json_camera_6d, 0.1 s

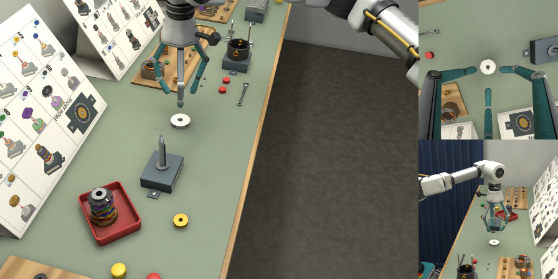R -71 -110 915, -5 73 68, -83 35 -44, 57, tips 0 -35 199, 30 17 199, -30 17 199. Base. Camera 643, 5 -73 -68
{"arm": {"position": [-0.071, -0.110, 0.915], "rotation": [0.559, 0.587, -0.586, -0.828, 0.349, -0.440], "gripper": 0.057, "thumb": [0.000, -0.035, 0.199], "index": [0.030, 0.017, 0.199], "middle": [-0.030, 0.017, 0.199]}, "base": [0.000, 0.000, 0.000]}

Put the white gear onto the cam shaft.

{"arm": {"position": [-0.072, -0.085, 0.940], "rotation": [0.407, 0.638, -0.654, -0.912, 0.241, -0.332], "gripper": 0.056, "thumb": [0.000, -0.035, 0.199], "index": [0.030, 0.017, 0.199], "middle": [-0.030, 0.017, 0.199]}, "base": [0.000, 0.000, 0.000]}
